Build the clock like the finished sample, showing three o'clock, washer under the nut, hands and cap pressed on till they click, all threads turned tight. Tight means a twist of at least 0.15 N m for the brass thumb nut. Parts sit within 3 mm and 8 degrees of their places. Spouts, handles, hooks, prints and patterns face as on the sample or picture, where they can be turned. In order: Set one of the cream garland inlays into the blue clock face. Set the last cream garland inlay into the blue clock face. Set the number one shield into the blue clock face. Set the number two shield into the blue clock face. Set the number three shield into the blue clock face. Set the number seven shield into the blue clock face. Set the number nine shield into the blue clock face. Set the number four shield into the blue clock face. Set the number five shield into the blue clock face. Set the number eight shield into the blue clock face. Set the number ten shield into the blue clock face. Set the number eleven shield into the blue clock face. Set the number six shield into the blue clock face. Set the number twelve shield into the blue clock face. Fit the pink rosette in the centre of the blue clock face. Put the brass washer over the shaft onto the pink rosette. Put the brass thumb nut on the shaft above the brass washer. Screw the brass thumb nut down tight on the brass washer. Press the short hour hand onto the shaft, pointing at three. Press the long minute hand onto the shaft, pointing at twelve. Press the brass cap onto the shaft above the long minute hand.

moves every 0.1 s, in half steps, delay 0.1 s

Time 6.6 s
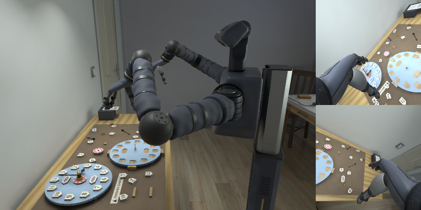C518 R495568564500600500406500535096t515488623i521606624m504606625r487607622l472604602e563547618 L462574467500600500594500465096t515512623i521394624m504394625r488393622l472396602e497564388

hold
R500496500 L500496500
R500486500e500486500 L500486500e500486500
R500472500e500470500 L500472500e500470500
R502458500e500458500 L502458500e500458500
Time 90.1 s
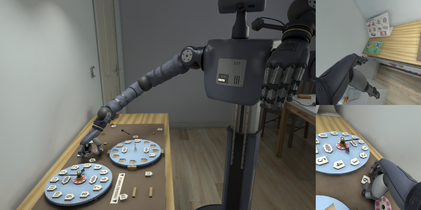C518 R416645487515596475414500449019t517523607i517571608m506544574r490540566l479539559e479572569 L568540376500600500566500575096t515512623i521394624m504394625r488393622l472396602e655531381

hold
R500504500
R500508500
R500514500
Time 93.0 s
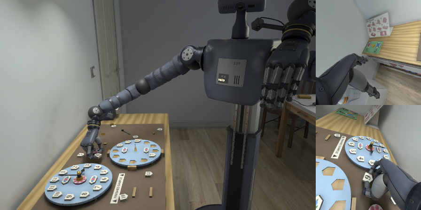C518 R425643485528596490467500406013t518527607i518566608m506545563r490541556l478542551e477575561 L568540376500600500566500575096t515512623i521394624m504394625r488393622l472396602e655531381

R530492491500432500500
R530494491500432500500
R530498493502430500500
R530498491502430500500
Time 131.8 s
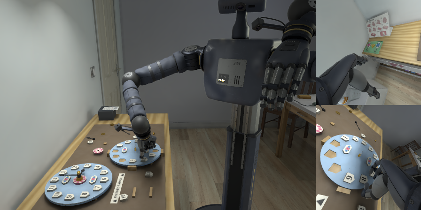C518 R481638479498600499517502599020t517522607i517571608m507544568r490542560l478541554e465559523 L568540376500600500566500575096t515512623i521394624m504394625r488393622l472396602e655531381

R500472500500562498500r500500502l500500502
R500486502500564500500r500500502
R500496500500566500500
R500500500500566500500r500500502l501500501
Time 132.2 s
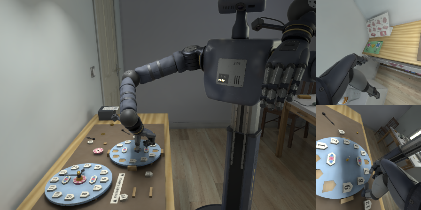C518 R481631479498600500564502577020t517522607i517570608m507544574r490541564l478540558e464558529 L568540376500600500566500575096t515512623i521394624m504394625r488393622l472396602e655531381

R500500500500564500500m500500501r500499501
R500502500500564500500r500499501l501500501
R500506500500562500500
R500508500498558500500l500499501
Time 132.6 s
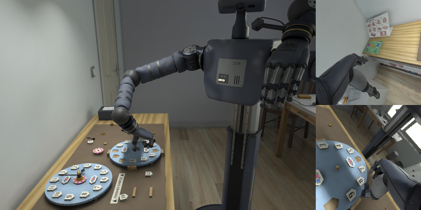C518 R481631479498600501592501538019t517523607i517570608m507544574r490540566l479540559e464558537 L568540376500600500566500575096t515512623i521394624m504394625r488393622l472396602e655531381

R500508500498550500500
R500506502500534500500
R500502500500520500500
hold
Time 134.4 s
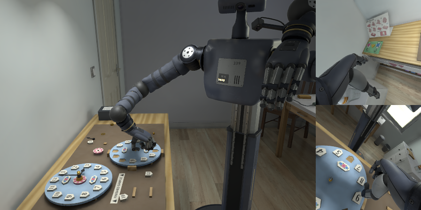C518 R480633479499600501600501505019t517523607i517570608m507544574r490540566l479539560e475578548 L568541376500600500566500575096t515512623i521394624m504394625r488393622l472396602e655531381

Re537548488
Re539548484
Re542548481
Re536538482
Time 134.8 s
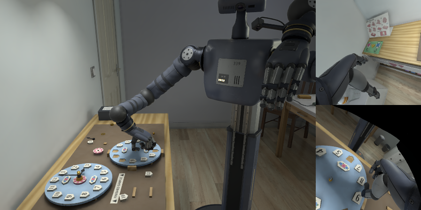C518 R480633479499600501600501505019t517523607i517570608m507544574r490540566l479539560e483588546 L568540376500600500566500575096t515512623i521394624m504394625r488393622l472396602e655531381

hold
hold
hold
R496498489500506500500
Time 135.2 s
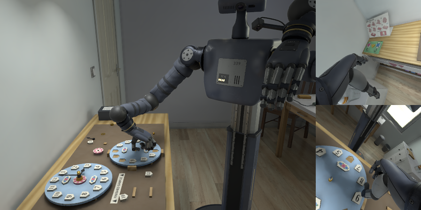C518 R481633479499600501600501505019t517523607i517570608m507544574r490540566l479539560e488593543 L568540376500600500566500575096t515512623i521394624m504394625r488393622l472396602e655531381

R494496477500516500500e491494490
R487494455500528500500e482486485
R480492436498542500500e478482476
R475492419498554500500e488490463
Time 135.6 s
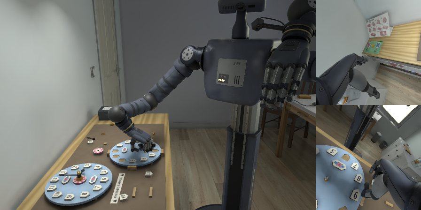C518 R479632474499600502600501493019t517523607i517570608m507544574r490540566l479539560e486592541 L569540376500600500566500575096t515512623i521394624m504394625r487393622l472396602e655531381

R473494408498560500500
R474496404498562500500
R474498402498562500500
R474502404498562502500
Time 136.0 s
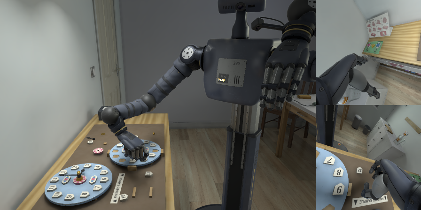C518 R473631455500600501588501453019t517523607i517570608m507544574r490540566l479539560e485591532 L568540376500600500566500575096t515512623i521394624m504394625r488393622l472396602e655530381

R473510406498562502500
R475524410498558502500
R476538417498554502500
R480546430498548502500
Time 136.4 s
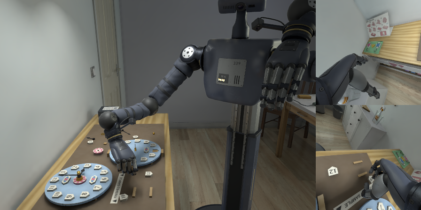C518 R468633437501600501563500422019t517523607i517570608m507544574r490540566l479539560e488592520 L568540376500600500566500575096t515512623i521394624m504394625r488393622l472396602e655530381

R483548442498538502500
R489538460498526502500
R494524475498516502500
R498512489500508502500
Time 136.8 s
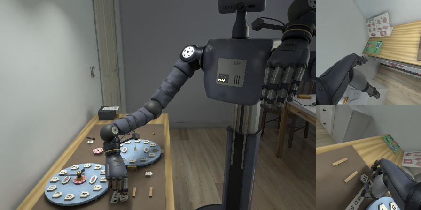C518 R464643422501600500534500406019t517523607i517570608m507544574r490540566l479539560e492594512 L568540376500600500566500575096t515512623i521394624m504394625r488393622l472396602e655530381

hold
hold
hold
hold
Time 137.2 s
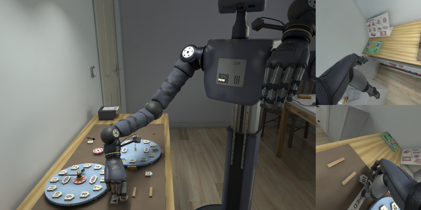C518 R463644421500600500531500405019t517523607i517570608m507544574r490540566l479539560e492594511 L568540376500600500566500575096t515512623i521394624m504394625r488393622l472396602e655530381

R500504500
R500508500
R502514500
R502520502
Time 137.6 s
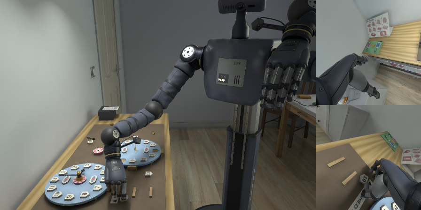C518 R463646421500600500531500405019t517523607i517570608m507544574r490540566l479539560e493594511 L568540376500600500566500575096t515512623i521394624m504394625r487393622l472396602e655530381

R502522502
R502520500t500504500i501496500
R502516500t500505500i501495500
R500510500i501495500
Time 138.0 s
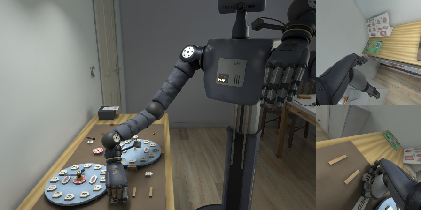C518 R464650421500600500531500405017t517524607i517569608m507544574r490540566l479539560e494595510 L568540376500600500566500575096t515512623i521394624m504394625r488393622l472396602e655530381

Rt500503500i500495500
Rt500499499i500499499
Rt500501498i500497498m500500498r500500498l500501499
Rt500504498i501495497m500500497r500500497l501500497
Rm500500497l501501497
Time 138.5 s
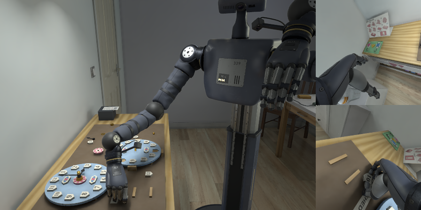C518 R464651421500600500531500405014t517525606i517565607m507544574r490540566l478539559e494595510 L569540376500600500566500575096t515512623i521394624m504394625r488393622l472396602e655530381

Rt500506499i501494498m500500497r500500497
Rm500500497r500500497l501500498
Rm500500497l500500498
R500500500m500500497r500500497l500500498
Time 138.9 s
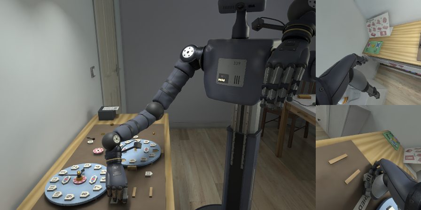C518 R464651421500600500531500405013t517527606i517566607m507544570r490540562l479540556e494595510 L569540376500600500566500575096t515512623i521394624m504394625r488393622l472396602e655530381

R500496500
R500488502m500500497r500501497l500501498
R498476514500502500500
R495468530500506500500m500500497r500501498l500501498
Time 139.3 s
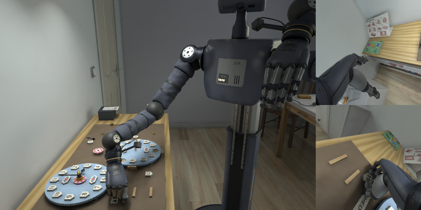C518 R464650421500600500531500405013t517527607i517566608m507544567r490540559l479540554e494595510 L568541376500600500566500575096t515512623i521394624m504394625r488393622l472396602e655530381

R491466555500510500500
R487468577498512500500
R482476592500514498500m500501498r499501499l500501499
R481486600500516498500
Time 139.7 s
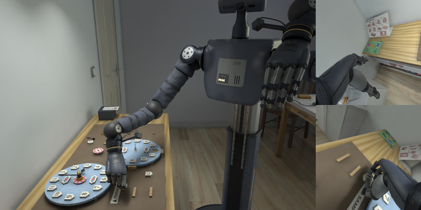C518 R462644430499600500525500403013t517527607i517566608m507544564r490541557l478541552e493597523 L569541375500600500566500575096t515512623i521394624m504394625r487393622l472396602e655530381

R480494604500518500500
R482500604500518500500r500502499
R482502604500516498500
R481504602500516498500
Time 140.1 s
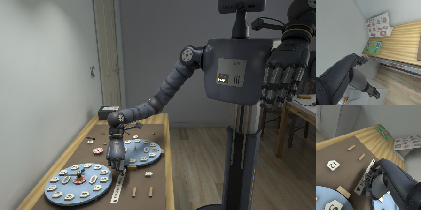C518 R458641454500600500511500401013t517527607i517566608m507545562r490542556l478542551e494598545 L568540376500600500566500575096t515512623i521394624m504394625r488393622l472396602e655530381

R482508594500516500500
R486510583502514500500e523492565
R490508559502510500500
R494504535
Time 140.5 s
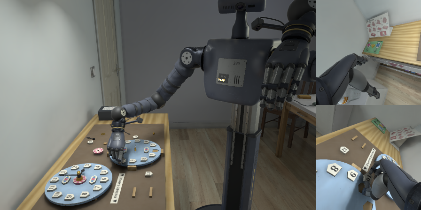C518 R454642475500600500500500400013t517527607i517566608m507545562r490543556l478542551e499596562 L568540376500600500566500575096t515512623i521394624m504394625r488393622l472396602e655531381

R497502516500502500500
hold
hold
hold
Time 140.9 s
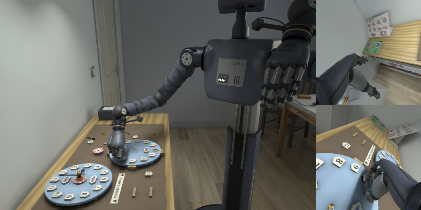C518 R454643480500600500497500400013t517527607i517566608m507545562r490543556l478542551e500595566 L568540376500600500566500575096t515512623i521394624m504394625r488393622l472396602e655531381

hold
R500504500503500496500
R500508500505500495500
R500508500
R500508500502500500500
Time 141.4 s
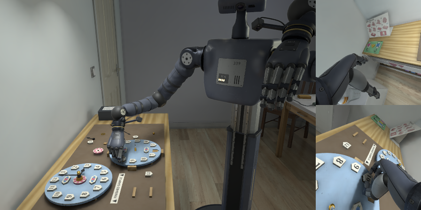C518 R454644480502600502497502400013t517527607i517566608m507545562r490543556l478542551e499595565 L568540376500600500566500575096t515512623i521394624m504394625r488393622l472396602e655531381

R500508500
R502506500
hold
hold
